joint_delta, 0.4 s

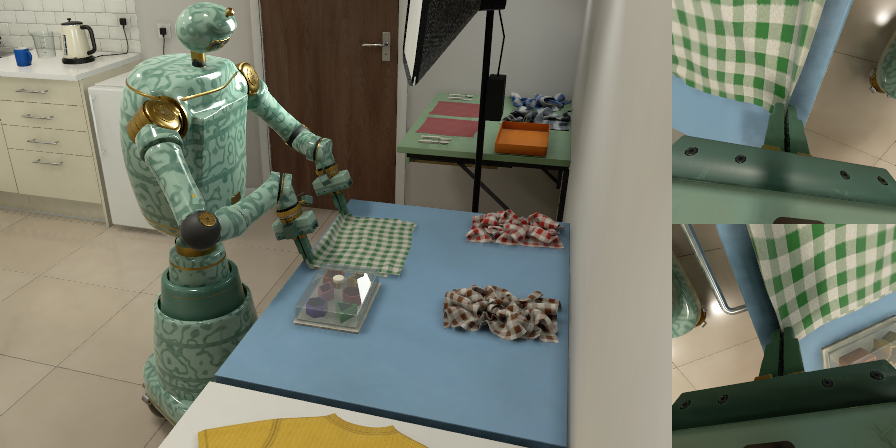R joints 54 36 -77 121 68 -110 23, 421 -125 806, 34 0 -94, 94 0 34, 2. L joints 30 41 -48 125 63 -112 3, 422 193 806, 35 0 -93, -93 0 -35, 3. Torso joints 302. Base. Camera 989 -1577 1638, -29 86 -43, 95 31 -2

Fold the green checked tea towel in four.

R493501496504496500505499 L490504496504489508501499 B500500500
